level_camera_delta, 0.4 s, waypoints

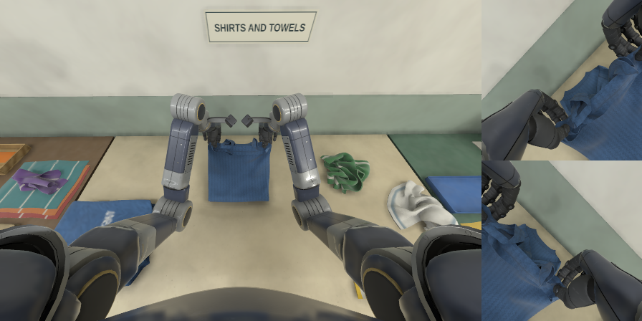R 92 475 414, 2 99 -14, -16 15 98, 2, tips 17 41 123, 21 58 126, 4 57 125, -13 52 122, -28 54 109. L -99 475 414, -2 99 -14, -18 -14 -97, 1, tips 16 -41 123, 21 -58 125, 5 -57 125, -13 -53 122, -27 -55 109. Base. Head 0 54. Camera 1481, 0 82 58, 100 0 0

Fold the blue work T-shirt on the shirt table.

R500499498500500500498t500513495i499490496m500496498r500500500l500500500 L500499498500500500499t500489496i500509497m500504498r500500500l500499500 B500500500 E501500
